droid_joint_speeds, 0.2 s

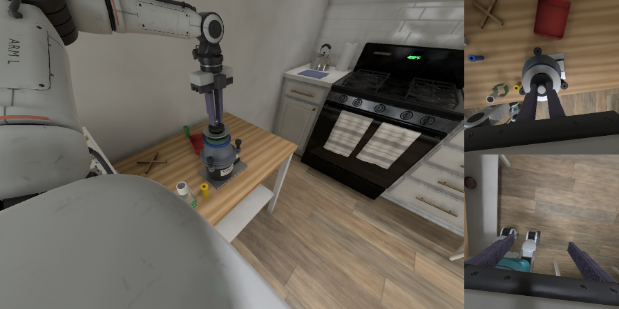R joints 139 52 -103 122 -51 97 -111, 312 -203 355, 0 0 -100, 0 -100 0, 128. L joints -24 126 18 89 123 -80 100, 442 453 282, 1 0 -100, 100 0 1, 21. Torso joints 369. Base. Head 45 42. Camera 129 59 565, 53 52 -67, 71 -71 0

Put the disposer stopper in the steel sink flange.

[0.00, 0.00, 0.00, 0.00, 0.00, 0.00, 0.00, 0.00, -0.02, -0.01, -0.01, 0.01, -0.01, 0.02, 0.01, 1.00, 0.000, 0.000, 0.000, 0.00, 0.00, 0.00]
